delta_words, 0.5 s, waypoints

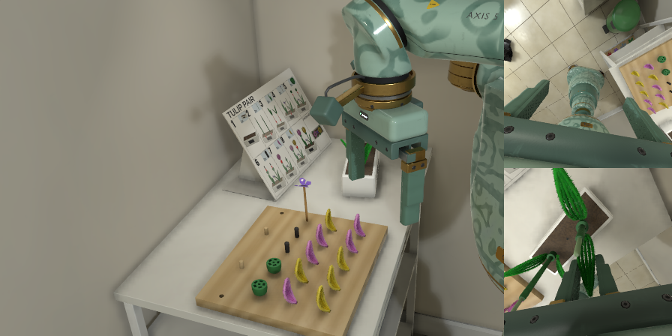R 301 613 1429, 2 100 0, 75 -1 66, 23. L 127 346 563, 0 100 0, -34 0 94, 110. Base. Camera 817, -5 47 88, 100 10 0

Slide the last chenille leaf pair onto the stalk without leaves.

R down 47 ccw 1 close 4 L right 0 B500500500
